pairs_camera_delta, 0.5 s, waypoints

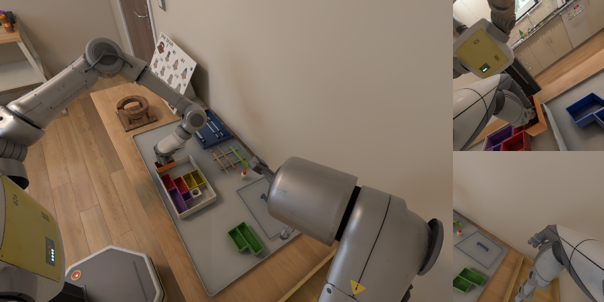R 160 131 446, -6 65 76, 84 -38 39, 104, tips 9 -10 133, 25 112 135, 7 113 135, -11 113 131. L -247 45 876, -20 71 67, 78 -30 55, 0, tips 18 -44 133, 18 -56 135, 7 -49 67, -12 -47 60. Base. Camera 802, 6 -65 -76

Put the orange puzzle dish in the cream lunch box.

R: position x=+0 y=+0 z=+0 | L: position x=-1 y=+9 z=+11 rotation rx=-0.3 ry=-0.4 rz=+0.4 thumb thumb_x=+5 thumb_y=-38 thumb_z=-22 index index_x=+8 index_y=+38 index_z=-25 middle middle_x=+0 middle_y=+0 middle_z=+0 ring ring_x=+0 ring_y=+1 ring_z=+0 | base forward=+0 left=+0 turn_left=+0.0
